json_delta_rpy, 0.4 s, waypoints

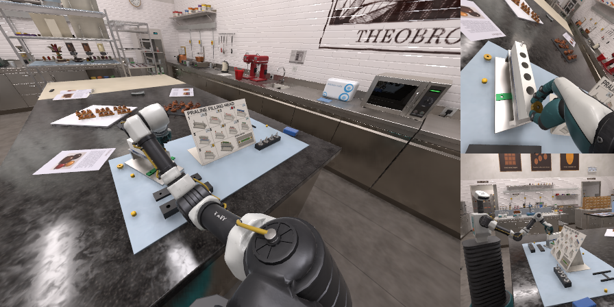R 610 -404 166, 1 1 -100, 82 -58 1, 17, tips 15 31 123, 24 59 126, 7 67 126, -10 40 60, -21 40 54. Base. Head -58 34. Camera 61 -79 563, 41 -70 -58, -85 -53 3

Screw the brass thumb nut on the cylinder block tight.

{"arm": {"position": {"x": -4.0, "y": -1.4, "z": -0.4}, "rotation": {"roll": -0.8, "pitch": 1.0, "yaw": -48.6}, "grip": 0.02, "thumb": {"thumb_x": 1.1, "thumb_y": 13.3, "thumb_z": -4.1}, "index": {"index_x": -2.3, "index_y": -11.9, "index_z": -4.7}, "middle": {"middle_x": -1.6, "middle_y": -16.4, "middle_z": -6.7}, "ring": {"ring_x": -0.1, "ring_y": 0.6, "ring_z": -1.7}, "little": {"little_x": -0.2, "little_y": 1.2, "little_z": -2.0}}, "base": {"forward": 0.0, "left": -0.1, "turn_left": 0.0}}
